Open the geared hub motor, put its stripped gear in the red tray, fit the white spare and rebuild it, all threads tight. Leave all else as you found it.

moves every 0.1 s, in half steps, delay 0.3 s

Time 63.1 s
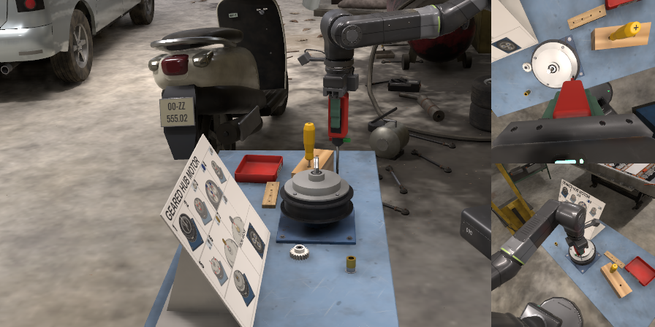C523 R547644641500600500537500593042e638568639

R500512500
hold
R501512499
hold
R500512500
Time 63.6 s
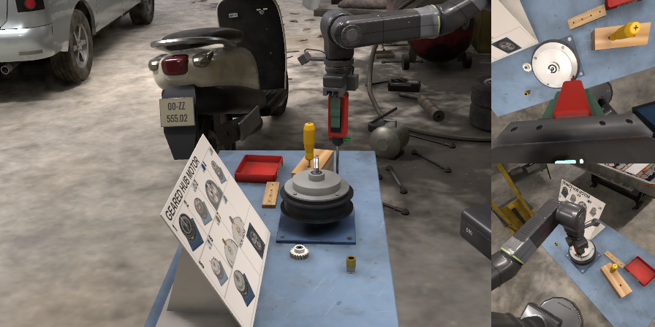C523 R547643641500600500537500593042e638568639

hold
R500512500
hold
hold
hold
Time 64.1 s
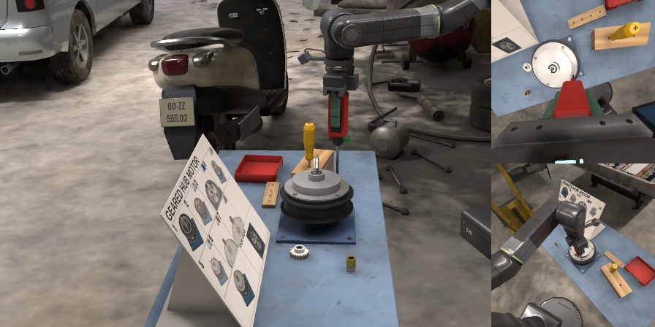C523 R547643641500600500537500593042e638568639

hold
hold
hold
hold
hold
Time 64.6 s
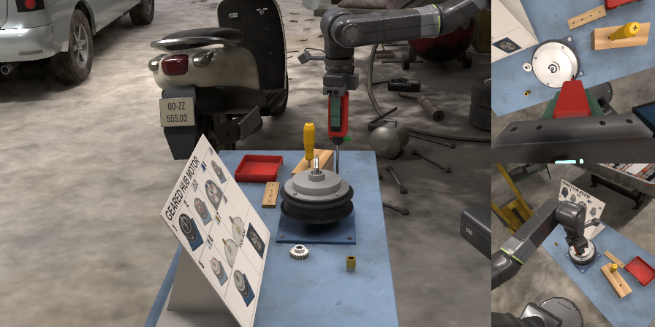C523 R547643641500600500537500593042e638568639

hold
hold
hold
hold
hold
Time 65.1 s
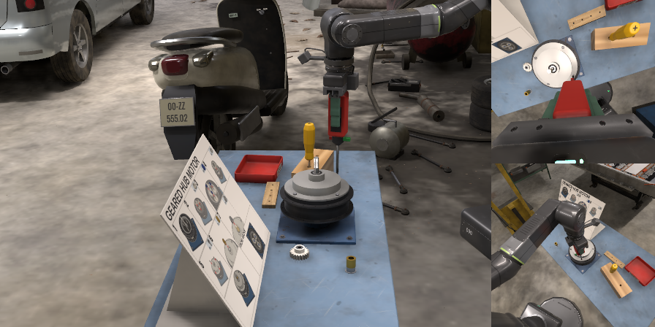C523 R547643641500600500537500593042e638568639

hold
hold
hold
hold
hold
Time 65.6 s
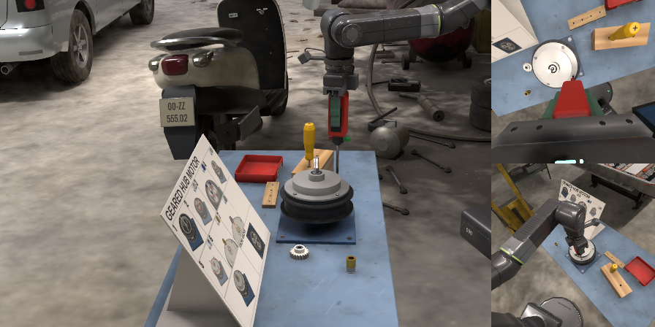C523 R547643641500600500537500593042e638568639

hold
hold
hold
hold
hold
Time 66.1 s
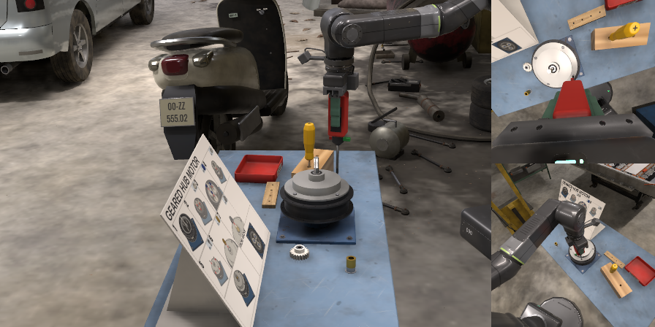C523 R547643641500600500537500593042e638568639

hold
hold
hold
hold
hold
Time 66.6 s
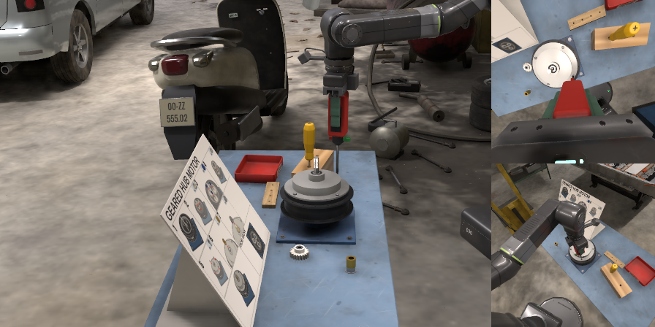C523 R547643641500600500537500593042e638568639

hold
hold
hold
hold
hold
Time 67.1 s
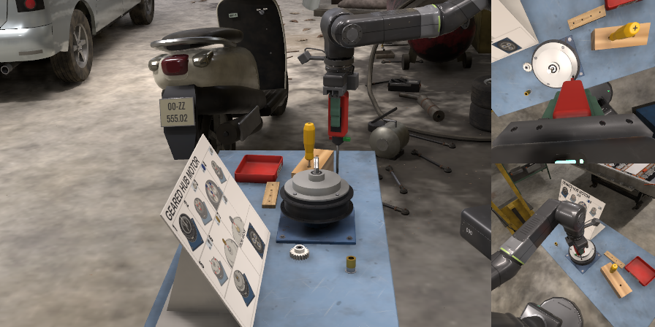C523 R547643641500600500537500593042e638568639

hold
hold
hold
hold
hold
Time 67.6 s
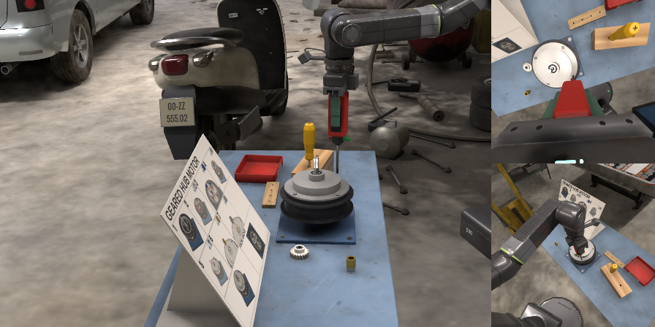C523 R547643641500600500537500593042e638568639

hold
hold
hold
hold
hold
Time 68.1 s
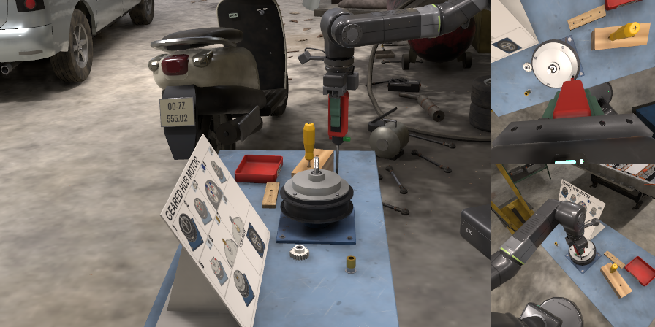C523 R547643641500600500537500593042e638568639

hold
hold
hold
hold
hold
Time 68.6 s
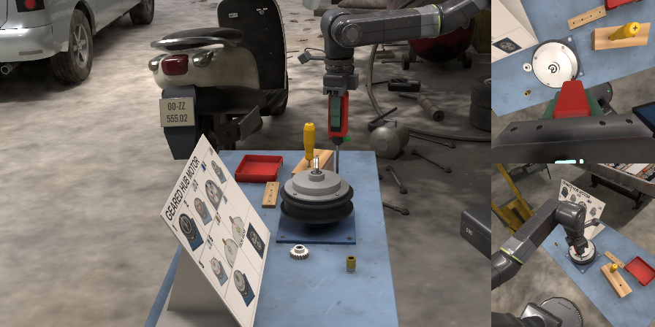C523 R547643641500600500537500593042e638568639

hold
hold
hold
hold
hold
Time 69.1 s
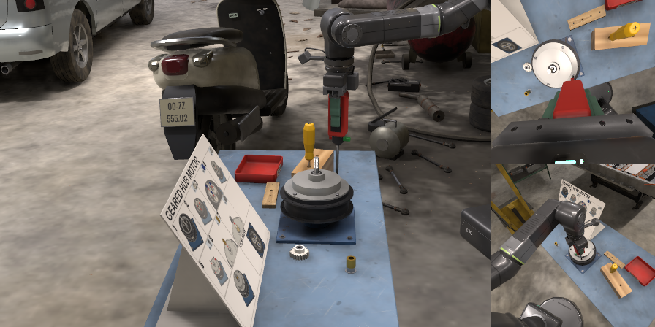C523 R547643641500600500537500593042e638568639

hold
hold
hold
hold
hold
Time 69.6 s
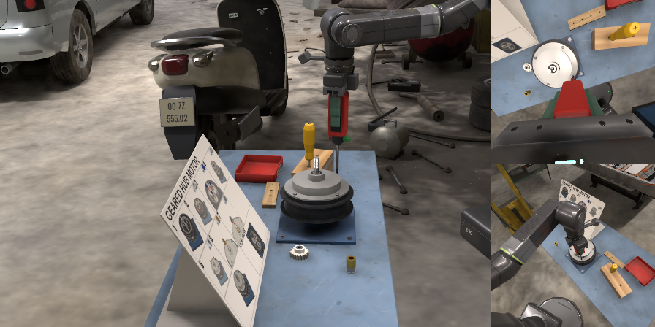C523 R547643641500600500537500593042e638568639

hold
hold
hold
hold
hold
